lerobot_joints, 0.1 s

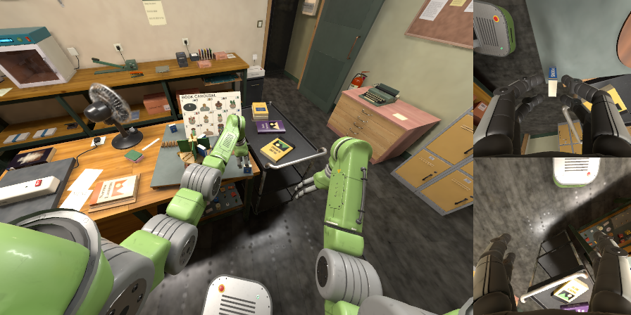R joints 7 -25 97 45 108 161 11, 469 -248 215, 0 0 -100, 0 100 0, 126, tips 18 -74 147, 18 74 147, -18 74 147, -18 -74 147. L joints -8 35 42 18 154 112 -20, 660 67 134, 3 -19 -98, 99 13 0, 28, tips 19 22 147, 18 -22 147, -18 -22 146, -18 22 146. Torso joints 843. Base. Head 10 48. Camera 112 13 787, 66 12 -75, 17 -98 0
{"right_j1.pos": 7.4, "right_j2.pos": -24.5, "right_j3.pos": 96.8, "right_j4.pos": 45.3, "right_j5.pos": 108.1, "right_j6.pos": 161.4, "right_j7.pos": 10.7, "right_grip.pos": 100, "right_thumb_x.pos": 18.4, "right_thumb_y.pos": -73.8, "right_thumb_z.pos": 146.7, "right_index_x.pos": 18.4, "right_index_y.pos": 73.7, "right_index_z.pos": 146.7, "right_middle_x.pos": -18.4, "right_middle_y.pos": 73.7, "right_middle_z.pos": 146.7, "right_ring_x.pos": -18.4, "right_ring_y.pos": -73.7, "right_ring_z.pos": 146.7, "left_j1.pos": -8.3, "left_j2.pos": 35.2, "left_j3.pos": 42.4, "left_j4.pos": 17.6, "left_j5.pos": 153.8, "left_j6.pos": 112.3, "left_j7.pos": -20.3, "left_grip.pos": 22, "left_thumb_x.pos": 18.5, "left_thumb_y.pos": 21.8, "left_thumb_z.pos": 146.6, "left_index_x.pos": 18.4, "left_index_y.pos": -22.0, "left_index_z.pos": 146.6, "left_middle_x.pos": -18.4, "left_middle_y.pos": -22.4, "left_middle_z.pos": 146.4, "left_ring_x.pos": -18.4, "left_ring_y.pos": 22.2, "left_ring_z.pos": 146.4, "t1.pos": 842.6, "forward.pos": 0.0, "left.pos": 0.0, "turn_left.pos": 0.0, "pan.pos": 10.0, "tilt.pos": 48.1}

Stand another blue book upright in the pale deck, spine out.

{"right_j1.pos": 7.4, "right_j2.pos": -24.4, "right_j3.pos": 96.7, "right_j4.pos": 45.2, "right_j5.pos": 108.1, "right_j6.pos": 161.4, "right_j7.pos": 10.8, "right_grip.pos": 100, "right_thumb_x.pos": 18.4, "right_thumb_y.pos": -73.8, "right_thumb_z.pos": 146.7, "right_index_x.pos": 18.4, "right_index_y.pos": 73.6, "right_index_z.pos": 146.7, "right_middle_x.pos": -18.4, "right_middle_y.pos": 73.6, "right_middle_z.pos": 146.7, "right_ring_x.pos": -18.4, "right_ring_y.pos": -73.6, "right_ring_z.pos": 146.7, "left_j1.pos": -8.2, "left_j2.pos": 35.2, "left_j3.pos": 42.2, "left_j4.pos": 17.7, "left_j5.pos": 154.0, "left_j6.pos": 111.9, "left_j7.pos": -20.0, "left_grip.pos": 22, "left_thumb_x.pos": 18.5, "left_thumb_y.pos": 22.2, "left_thumb_z.pos": 146.9, "left_index_x.pos": 18.4, "left_index_y.pos": -21.3, "left_index_z.pos": 146.9, "left_middle_x.pos": -18.4, "left_middle_y.pos": -22.1, "left_middle_z.pos": 146.4, "left_ring_x.pos": -18.4, "left_ring_y.pos": 22.0, "left_ring_z.pos": 146.4, "t1.pos": 842.5, "forward.pos": 0.0, "left.pos": -0.1, "turn_left.pos": 0.0, "pan.pos": 10.0, "tilt.pos": 48.1}
